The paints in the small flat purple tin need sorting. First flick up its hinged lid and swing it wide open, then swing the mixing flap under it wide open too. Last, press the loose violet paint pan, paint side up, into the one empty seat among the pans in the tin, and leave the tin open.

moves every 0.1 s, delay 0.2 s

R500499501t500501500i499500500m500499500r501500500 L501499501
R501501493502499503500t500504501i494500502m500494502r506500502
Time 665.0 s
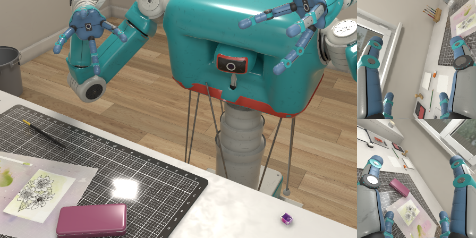C536 R452599456522513403403508478126t500427623i572500623m500572623r428500623e429662521 L535564400412524459467531589126t500573623i573500623m500427623r427500623e622608400

R501504481504498507500t500518504i473500505m500473505r527500505
R501508470507496510500t500505501i492500502m500492502r508500502
R500513463508495512500t500517502i474500502m500474502r526500502
R500517461509495514500t500494498i509500497m500509497r491500497 L500498501
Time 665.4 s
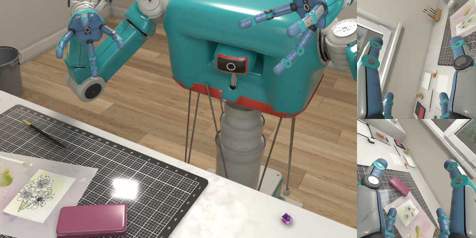C536 R452601451524518405403502476107t500438626i558500627m500558627r442500627e428660520 L535564400412525459467530589126t500573623i573500623m500427623r427500623e622608400

R501519462509495514500t500491497i514500496m500514496r486500496
R501520462509496514500
R501520462509496514500t500495498
R501520463509495514500
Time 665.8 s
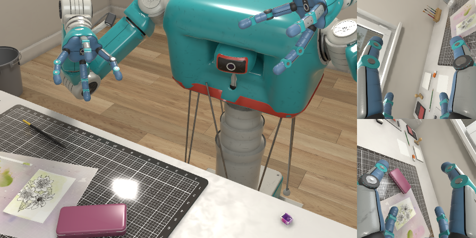C536 R453610434525535410406486468115t500434624i563500625m500563625r437500625e426654514 L535564400412525459466531589126t500573623i573500623m500427623r427500623e622607400

R501521463509495514500
R502521463509495514500
R502521463510495514500
R502521463510495514500
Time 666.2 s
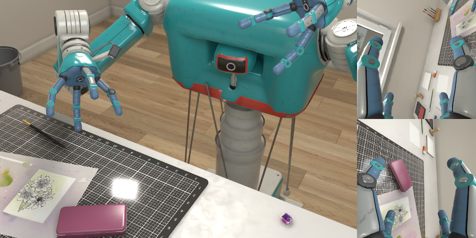C536 R454620417522552418414471459124t500431623i568500623m500568623r432500623e426647507 L535564400412525459466531589126t500573623i573500623m500427623r427500623e621607400

R502522463509495514500
R502522463509496514500
R502522463509496513500
R501518468508496512500
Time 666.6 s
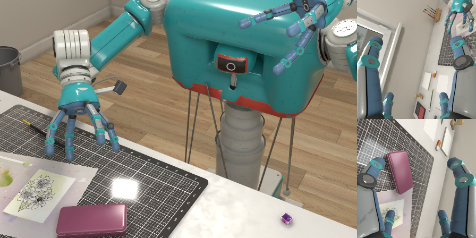C536 R454631401515567427425461447124t500431623i568500623m500568623r432500623e430639496 L535564400412525459466531589126t500573623i573500623m500427623r427500623e621607400

R501514475506496510500
R501508485503498506500
R501502494501499503500
hold
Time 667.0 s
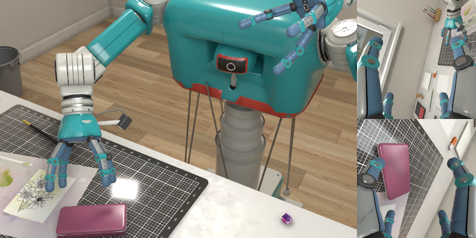C536 R455639388508576436435455439124t500431623i568500623m500568623r432500623e437631486 L535564400412525459466531589126t500573623i573500623m500427623r427500623e621607400

hold
hold
hold
hold
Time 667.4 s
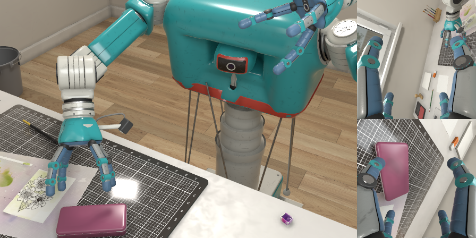C536 R455639388507577436436454438124t500431623i568500623m500568623r432500623e438630485 L535564400412525459467531589126t500573623i573500623m500427623r427500623e621607400

R501497501
hold
hold
hold
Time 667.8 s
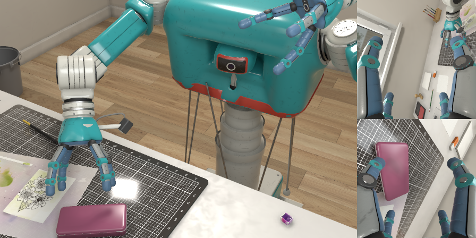C536 R455639388507577436436454438124t500431623i568500623m500568623r432500623e438630485 L535564400412525459467530589126t500573623i573500623m500427623r427500623e621607400

R502501494500501500500
R503505486500502499500
R504509481
R504512480500502500500
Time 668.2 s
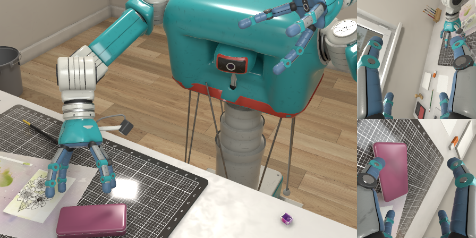C536 R455640386506577436435454439124t500431623i568500623m500568623r432500623e439629485 L535564400412525459467531589126t500573623i573500623m500427623r427500623e621607400

R503512484
R502510489500502500500
R501505495
hold
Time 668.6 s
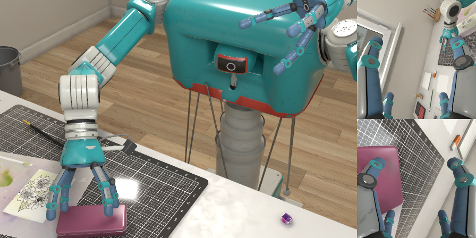C536 R457645378505577436433455440124t500431623i568500623m500568623r432500623e445627480 L535564400412525459467530589126t500573623i573500623m500427623r427500623e621607400

hold
hold
R500500501
R500502501
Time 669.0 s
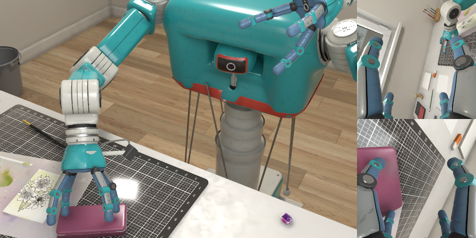C536 R457646377505577436433455441124t500431623i568500623m500568623r432500623e446627479 L535564400412525459467531589126t500573623i573500623m500427623r427500623e621607400

R500504501
R501504501
R501504501
R500498501
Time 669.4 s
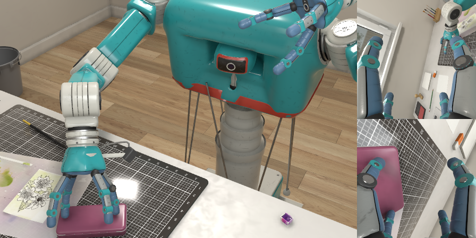C536 R457648377505577436433455441124t500431623i568500623m500568623r432500623e446628480 L535564400412525459467531589126t500573623i573500623m500427623r427500623e621607400

R500498500
hold
hold
hold
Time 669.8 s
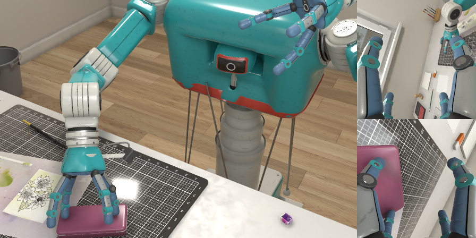C536 R457648377504577436433455441124t500431623i568500623m500568623r432500623e446628480 L535564400412525459467530589126t500573623i573500623m500427623r427500623e622608400

hold
R503499502
R506499504
R510499506
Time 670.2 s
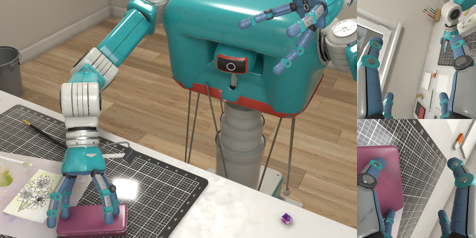C536 R457648377505577436433455441124t500431623i568500623m500568623r432500623e446628480 L535564400412525459467530589126t500573623i573500623m500427623r427500623e621608400

R514499508r499500499
R518499510
R521499512
R524499514r499500500
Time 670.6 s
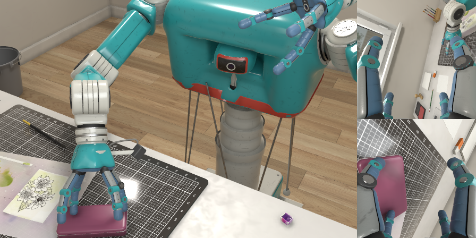C536 R462648380505577436433455441124t500431623i568500623m500568623r432500623e446630481 L535564400412525459467531589126t500573623i573500623m500427623r427500623e621607400

R525499514r499500500
R526499514
R525499514
R523498513
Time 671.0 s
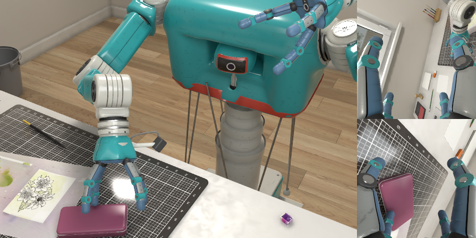C536 R472648386505577436433455441124t500431623i568500623m500568623r431500623e446635482 L535564400412525459467531589126t500573623i573500623m500427623r427500623e621608400

R521498511r501500501
R516499509
R512499507
R507498505
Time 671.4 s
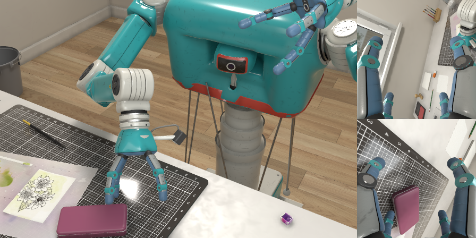C536 R481648391505577436433455441124t500431623i568500623m500568623r431500623e448638482 L535564400412525459467530589126t500573623i573500623m500427623r427500623e621608400

R504498503
hold
hold
hold
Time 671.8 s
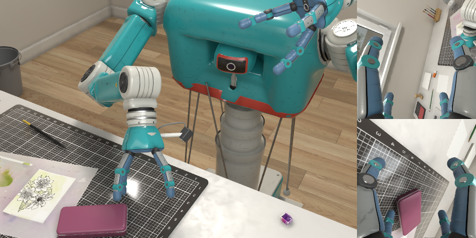C536 R483648393505577436433455441124t500431623i568500623m500568623r431500624e449639483 L535564400412525459467531589126t500573623i573500623m500427623r427500623e621607400

R494493496
R485487492
R477486488
R473490486
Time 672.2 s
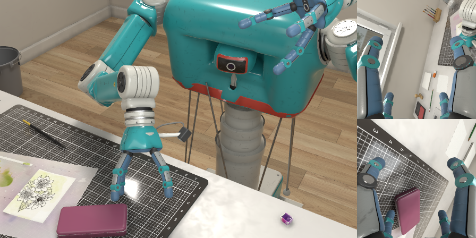C536 R482646392505577436433455441124t500431623i568500623m500568623r431500624e449639482 L535564400412525459467530589126t500573623i573500623m500427623r427500623e621608400

R471493484
R471497484499500501500
R471500484
R471502485
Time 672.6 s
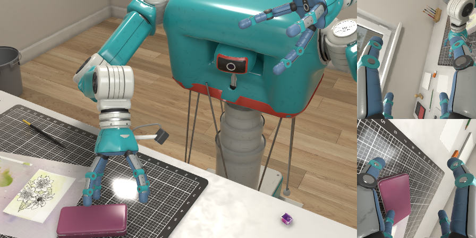C536 R472643386505577436433455441124t500431623i568500623m500568623r431500624e447633481 L535564400412525459467531589126t500573623i573500623m500427623r427500623e621607400

R477504487
R484506491
R492504496
hold
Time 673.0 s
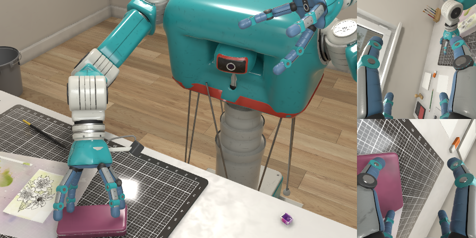C536 R459645378504577436433454441124t500431623i568500623m500568623r431500624e447629480 L535564400412525459467531589126t500573623i573500623m500427623r427500623e621607400

hold
hold
hold
R501501501
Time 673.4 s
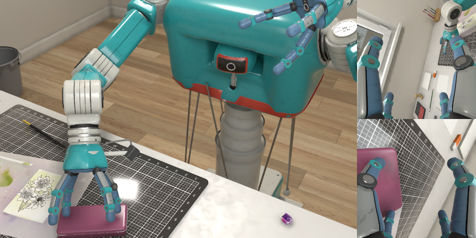C536 R458646377504576436433454441124t500431623i568500623m500568623r431500624e447629479 L535564400412525459467531589126t500573623i573500623m500427623r427500623e621607400

R501503501
R501504500
R500504500
R500504501
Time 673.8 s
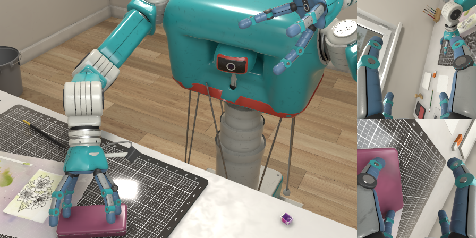C536 R458647377504576436433454441124t500431623i568500623m500568623r431500624e447629480 L535564400412525459467531589126t500573623i573500623m500427623r427500623e621607400

R500498501
Rr499500499
hold
hold
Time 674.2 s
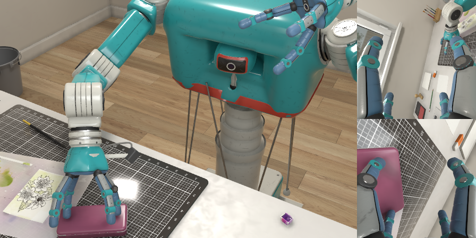C536 R458648377504577436433454441124t500431623i568500623m500568623r432500624e447629480 L535564400412525459467530589126t500573623i573500623m500427623r427500623e622608400

hold
hold
R501500501
R501501501
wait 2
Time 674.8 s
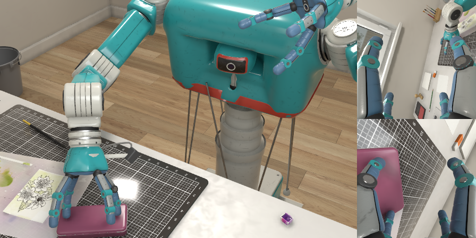C536 R458648377504576436433454441124t500431623i568500623m500568623r431500623e447630480 L535564400412525459467530589126t500573623i573500623m500427623r427500623e621607400

R502502501
R505502503
R510502506r500500501
R513502508
R518502510t500499500
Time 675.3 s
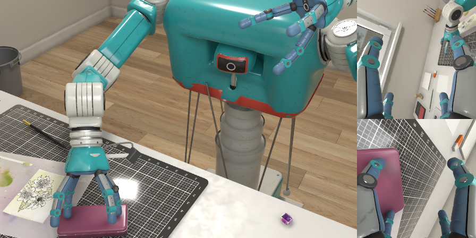C536 R459648378504576435434454441123t500432623i568500623m500568623r431500623e447630480 L535564400412525459467531589126t500573623i573500623m500427623r427500623e621607400

R522503512
R524502513
R525502514t500498500
R525502514
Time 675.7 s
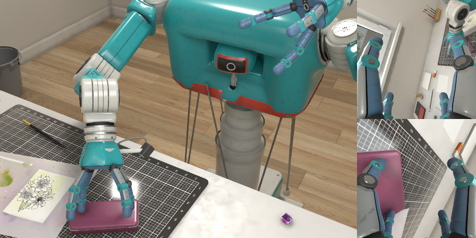C536 R465648382504576435434454441122t500433623i568500623m500568623r431500624e447634481 L535564400412525459467531589126t500573623i573500623m500427623r427500623e621608400

R525502514t500497499r500500499
R524502513
R522502512
R517502509t500497499
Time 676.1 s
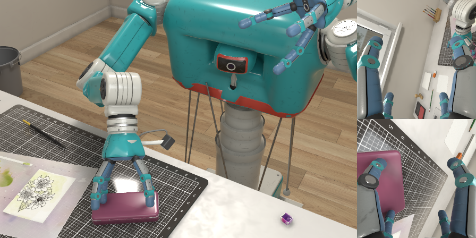C536 R475648388504576436433454441122t500433624i568500623m500568623r432500624e448638482 L535564400412525459467531589126t500573623i573500623m500427623r427500623e621608400

R512502507t500496499
R508502504
R505502503r499500500
hold
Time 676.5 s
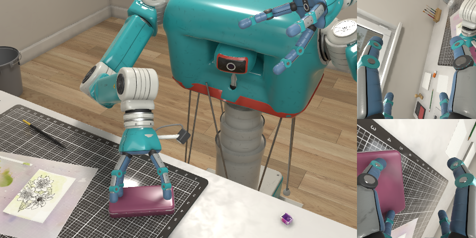C536 R482648392504576436433454441123t500432623i568500623m500568623r432500623e450640482 L535564400412525459467531589126t500573623i573500623m500427623r427500623e621608400

Rt500496499
hold
Rr498500500
R501501500 Lt500496500i496500500m500504500r504500500
R501497500r498500499 Lt500490503i486500504m500514504r514500504
R499492502r498500499 L499500501t500497500i497500500m500503500r503500500
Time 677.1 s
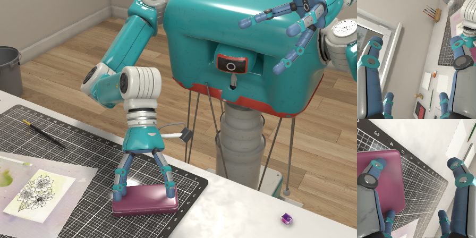C536 R483648392505576436433454441123t500432624i568500623m500568623r432500623e450641482 L535564400412525459467531589126t500573623i573500623m500427623r427500623e621608400

R494482510t500498499 L490505501503497497500t500490502i485500503m500515503r515500503
R487475519t500502500r501500500 L479512502506495493500t500479502i467500501m500533501r533500501
R480472528e477493511 L472520502509493491500t500498501i496500501m500504501r504500501
R475473534 L471527502511492489500t500511497i515500496m500485496r485500496
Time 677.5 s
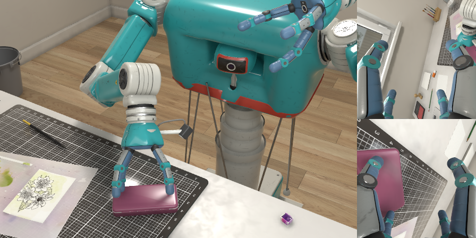C536 R483645394504577436433454441126t500428622i568500623m500568623r430500623e449639482 L534565400413527458466529589115t500565625i564500625m500436625r436500625e620607400

R473474538t500501501 L471531502511491489500i523500496m500477496r477500496
R473476539 L471532502511491489500
R472478540 L473534502511491488500
R471479540e466488528 L474534501511491488500
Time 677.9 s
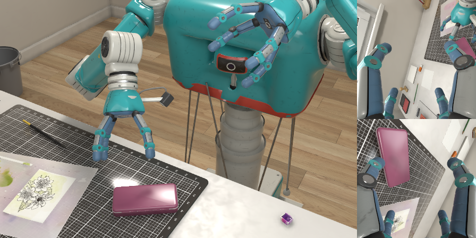C536 R474635405504576435433454441125t500431623i568500623m500568623r432500623e438637488 L523575400422543455460522589110t500564625i559500626m500441626r441500626e608602398

R471481541e458477536 L474534502511492489500
R471482541e458473542 L474534502511492489500e474496504
R472483541e468482541 L475535501511491488500e475494505
R471484542e474485543 L476535501510491489500e476493505
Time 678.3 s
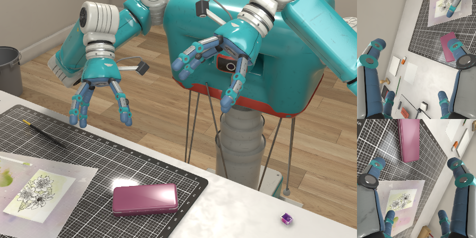C536 R459625424504576435433454442124t500431624i568500623m500568623r432500623e424633500 L509593400439565455451514586124t500569623i568500623m500432623r432500623e594602398

R471486542e476485547 L477537502511492489500e474498507
R471486542 L478536501511491489500
R470486542 L478537501511491488500
R471488540 L478537501511492489500e472502510
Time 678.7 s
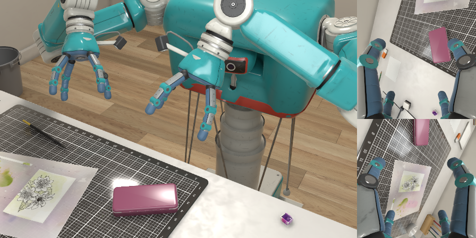C536 R447620439504576436433454441124t500431624i568500623m500568623r432500623e411625519 L500607400455579459443510581124t500569623i568500623m500432623r432500623e583599400

R476492534 L480538501511492489500e473502511
R483494526 L481538501511491489500
R490497514 L482540500511491489500
R496498505 L484539500510492489500
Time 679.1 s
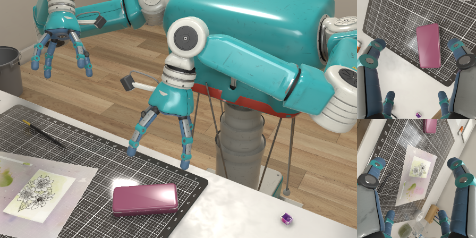C536 R433614457504576436433454441124t500431624i568500623m500568623r432500623e406624536 L490626400477593471433506574124t500569623i568500623m500432623r432500623e570601404

L489533501508493491500
L493524501506495494500
L497512500503497497500
L499503500501499499500
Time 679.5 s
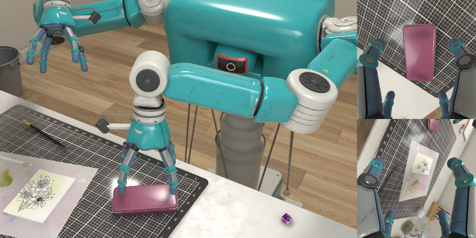C536 R430614461505577436433455441124t500431624i568500623m500568623r432500623e405624540 L484643400495599484425507566124t500569623i568500623m500432623r432500623e558606410

L500498501
hold
hold
hold
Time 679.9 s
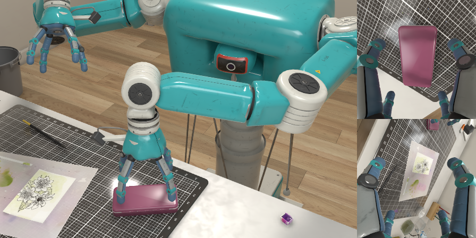C536 R431614461504577436433455441124t500431624i568500623m500568623r432500623e405624540 L483647400498599487423507564124t500569623i568500623m500432623r432500623e555607412

L500497501
hold
hold
L501498500
hold
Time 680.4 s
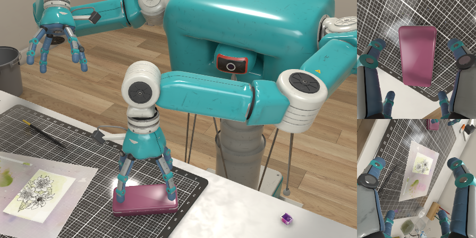C536 R431614461504577436433455441124t500431624i568500623m500568623r432500623e405624540 L483646400498599487423507564124t500569623i568500623m500432623r432500623e555607412

hold
L500503500t500495500i496500500m500504500r504500500
L499508499
L499512499t500498500i499500500m500501500r501500500
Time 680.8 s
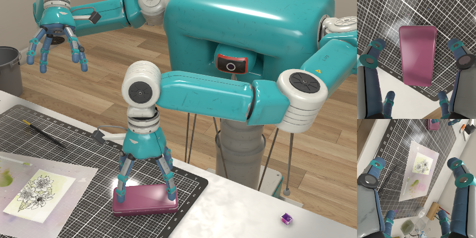C536 R431614461504577436433455441124t500431624i568500623m500568623r432500623e405624540 L483646400498599487423507564123t500569623i568500623m500432623r432500623e555607412

L499512499t500490502i486500503m500514503r514500503
L500511499t500499500i499500500m500501500r501500500
L501509500t500493501i487500501m500513501r513500501
Lt500504499i505500498m500495498r495500498
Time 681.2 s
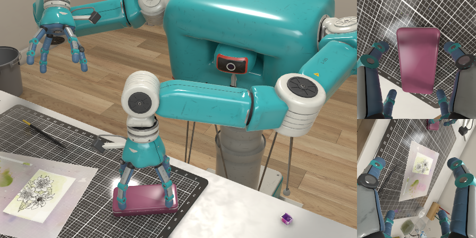C536 R431614461504577436433455441124t500431624i568500623m500568623r432500623e405624540 L482652399498599487423507564107t500560624i560500625m500440625r440500625e555609412

hold
hold
L500499500
L500501500
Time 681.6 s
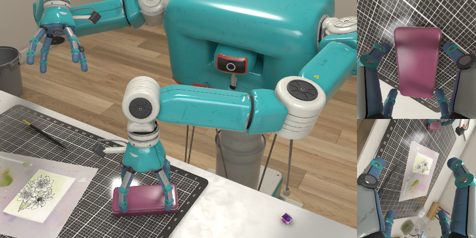C536 R431614461504577436433455441124t500431624i568500623m500568623r432500623e405624540 L482654399498599487423507564111t500563623i562500624m500438624r438500624e555611412

L500503501
L501504501
L501505501
L501505501
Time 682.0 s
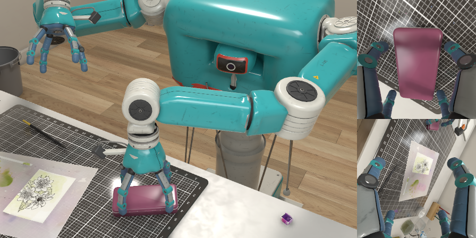C536 R431614461504577436433455441124t500431624i568500623m500568623r432500623e405624540 L482655399498599487423507564114t500563623i564500623m500436623r436500623e555611412

L500504501
L500504501
L501498501
L500498501
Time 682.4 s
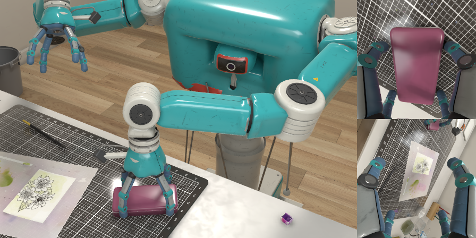C536 R431614461504577436433455441124t500431624i568500623m500568623r432500623e405624540 L482657399498599487423507564114t500564623i564500623m500436623r436500623e556613412

hold
hold
hold
hold
hold
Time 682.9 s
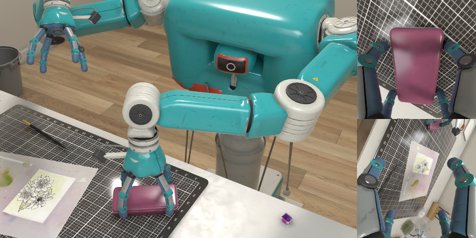C536 R431614461504577436433455441124t500431624i568500623m500568623r432500623e405624540 L482657399498599487424507564114t500564623i564500623m500436623r436500623e555613412

Lt500495500i496500500m500504500r505500500
Lt500488500i488500500m500512500r512500500
Lt500496500i495500501m500505501r505500501
Lt500495501i491500502m500509502r509500502
L501499501t500492501i487500501m500513501r513500501
hold
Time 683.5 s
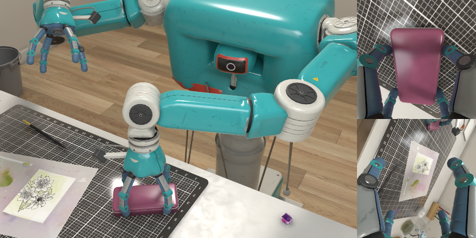C536 R431614461504577436433455441124t500431624i568500623m500568623r432500623e405624540 L482657399498599487423507564100t500557623i557500624m500443624r443500623e555613412

Lt500492500
L500499500502500503500
L501499500504501505500
L501499499506501507500
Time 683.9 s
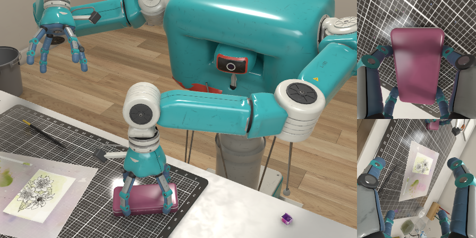C536 R431614461504577436433455441124t500431624i568500623m500568623r432500623e405624540 L482657399498599488424506564096t500555624i555500624m500446624r445500624e556613412

L501499500506501507500
L501499500506501507500
L501499500505501506500
L501499500503500504500
